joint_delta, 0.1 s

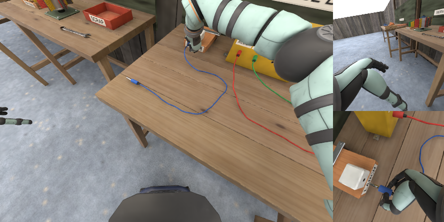R joints 114 37 -84 53 -126 90 -16, 781 -121 57, 79 24 -56, -38 -52 -76, 4, tips 14 27 90, 15 48 92, 6 38 53. L joints -65 86 74 144 62 -75 157, 427 431 51, 54 -21 -81, -39 -92 -3, 81, tips 13 10 103, 18 -89 104, 3 -89 105. Torso joints 100. Base. Camera 249 -2 357, 52 -3 -85, -3 -100 1

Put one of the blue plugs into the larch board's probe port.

R498500499497497495503496t501509496i502491495m500500501 B500500500
